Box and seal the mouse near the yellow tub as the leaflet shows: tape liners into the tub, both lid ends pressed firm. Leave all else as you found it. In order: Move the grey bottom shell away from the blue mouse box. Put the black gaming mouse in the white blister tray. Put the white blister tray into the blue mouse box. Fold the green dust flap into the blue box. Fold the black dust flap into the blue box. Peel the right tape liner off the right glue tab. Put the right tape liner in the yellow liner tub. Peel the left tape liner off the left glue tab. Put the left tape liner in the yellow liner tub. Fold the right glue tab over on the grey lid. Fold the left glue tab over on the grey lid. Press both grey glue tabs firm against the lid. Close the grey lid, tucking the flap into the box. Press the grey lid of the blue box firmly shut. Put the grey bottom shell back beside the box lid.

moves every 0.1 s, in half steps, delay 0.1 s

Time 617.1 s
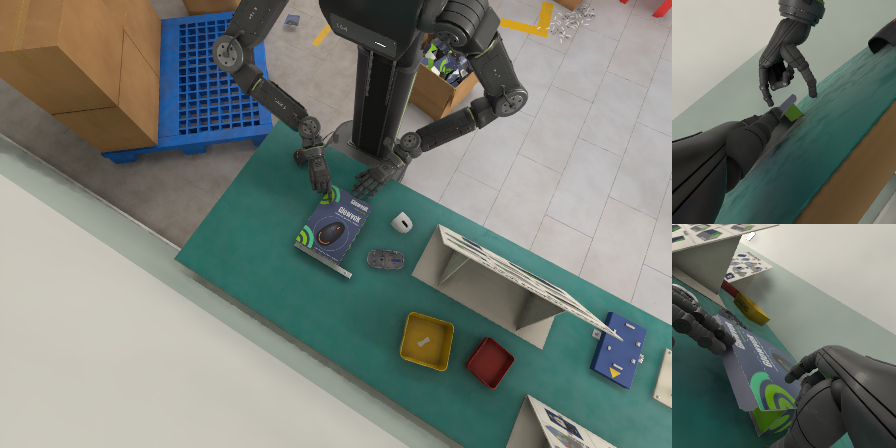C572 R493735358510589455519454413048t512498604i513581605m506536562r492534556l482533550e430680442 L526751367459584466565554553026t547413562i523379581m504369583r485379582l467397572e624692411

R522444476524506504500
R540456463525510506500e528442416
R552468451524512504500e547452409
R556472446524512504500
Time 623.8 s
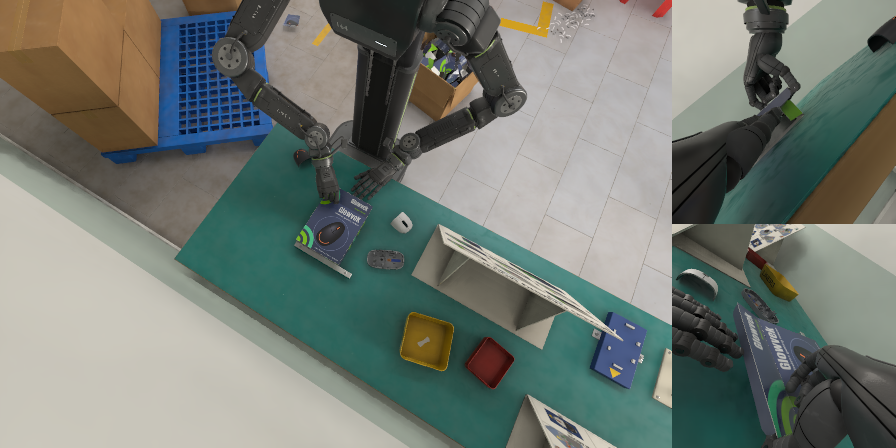C572 R498737355504598482521482404018t514518590i514561591m506536563r491534556l482533551e435669426 L526752366458584466565554553025t547413562i523379581m504371585r485379582l467397572e623692411

R499506503495500498500 Lm499501501
R496506506483500497500 L499500498
R494504510472500493500 Lm499500500
R488502512468500493500t500501500 Lm499499499
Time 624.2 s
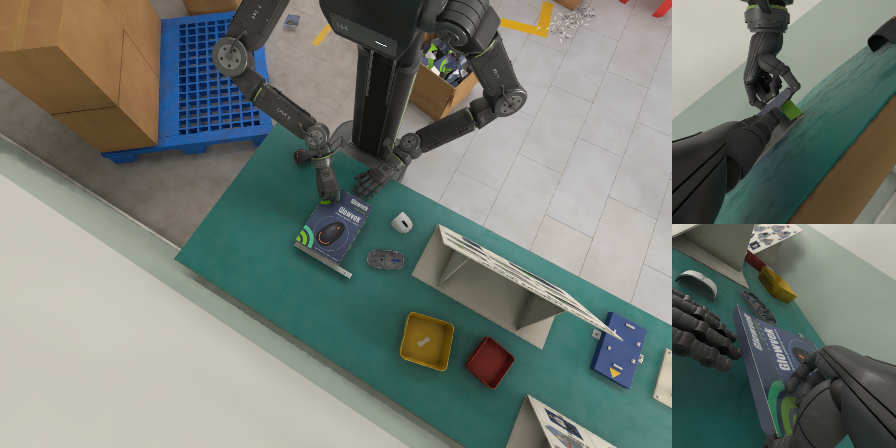C572 R498737355505597477521477405018t513518590i514561592m506536563r491534556l482533551e434673430 L526752366458584466565554553024t547413562i523379581m504372587r485379582l467397572e623692410

R483502515468500493500
R479500517473502495500i500500499 L499498503
R476500520478502495500t500499500i500499498 Lm500499499
R476500520480500496500e486522549 Lm500499498
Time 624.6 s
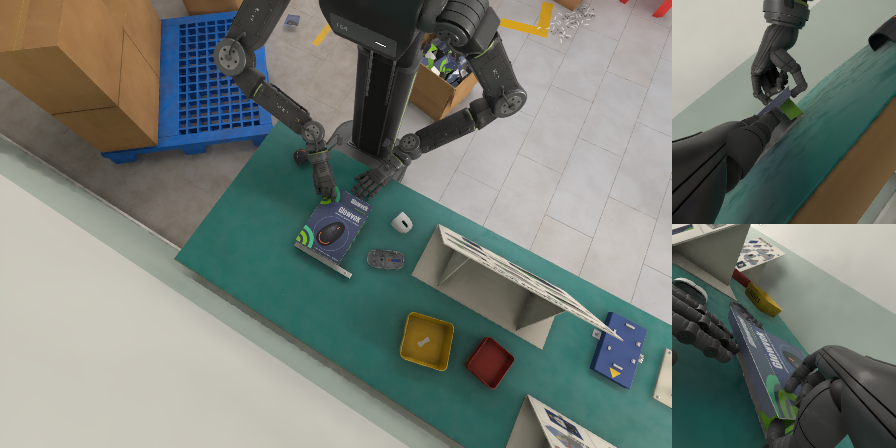C572 R495737356508592463520462410017t513519590i513562594m506536563r491534556l482533551e432679438 L526752366459584466565554553025t547413562i523379581m503372587r485379582l467397572e623692410

R479500517485500496500
R485500511i500500499
Lm500499500
Lm500500501
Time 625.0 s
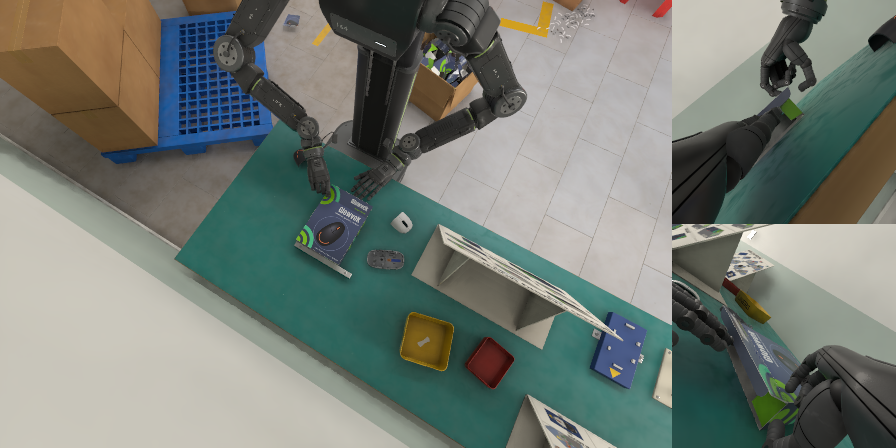C572 R492737358510588454519453414018t513518590i514561592m506536563r491534556l482533551e430682445 L526752366459584466565554553025t547413562i523379581m503371585r485379582l467397572e623692410

Lm501500500
hold
Lm500498498
hold
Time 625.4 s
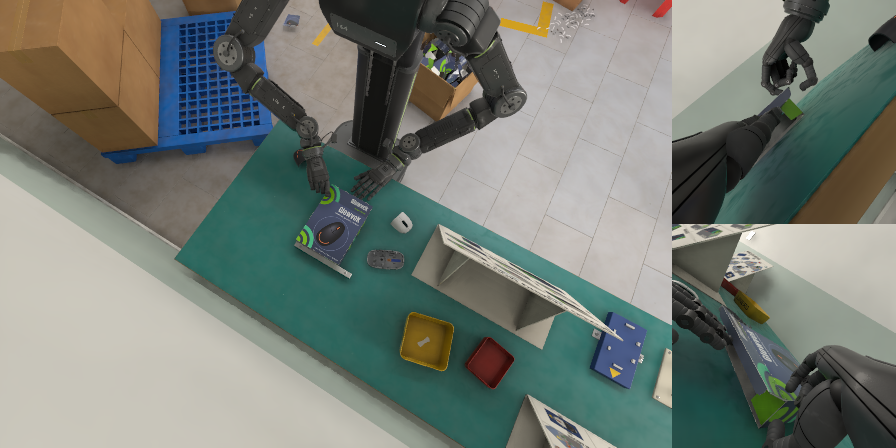C572 R492737358510588454519453414018t513518590i514561591m506536563r491534556l482533551e430682445 L526752366458584466565554553025t547413562i523379581m504371586r485379582l467397572e623692410

hold
Lm500499499
Lm500501500
R501498502t500498500i500502500
